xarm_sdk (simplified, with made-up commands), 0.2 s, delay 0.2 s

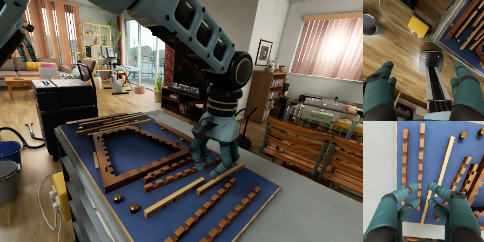R 193 -665 132, 0 1 -100, 40 92 1, 17, tips 19 -17 131, 19 16 131, -19 16 131, -19 -17 131. L 385 143 308, 0 0 -100, 0 -100 0, 112, tips 19 66 131, 19 -66 131, -19 -66 131, -19 66 131. Base. Camera -172 -666 372, 91 21 -35, 25 -97 8
right.set_servo_cartesian([192.6, -664.8, 131.9, 179.5, -0.1, 156.5])
right.set_gripper_position(129)
right.move_thumb(18.6, -16.6, 131.1)
right.move_index(18.6, 16.5, 131.1)
right.move_middle(-18.6, 16.5, 131.1)
right.move_ring(-18.6, -16.5, 131.1)
left.set_servo_cartesian([385.1, 143.2, 307.8, -179.9, 0.1, 0.0])
left.set_gripper_position(850)
left.move_thumb(18.6, 66.1, 131.0)
left.move_index(18.6, -66.1, 131.1)
left.move_middle(-18.6, -66.1, 131.1)
left.move_ring(-18.6, 66.1, 131.0)
base.move(0.0, 0.0, 0.0)

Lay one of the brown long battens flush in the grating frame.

right.set_servo_cartesian([166.8, -702.4, 94.4, 180.1, 0.1, 150.7])
right.set_gripper_position(130)
right.move_thumb(18.6, -16.8, 130.3)
right.move_index(18.6, 16.0, 131.0)
right.move_middle(-18.6, 16.0, 131.0)
right.move_ring(-18.6, -16.0, 131.0)
left.set_servo_cartesian([385.2, 143.2, 307.9, -179.9, 0.0, 0.0])
base.move(0.0, -0.1, 0.0)
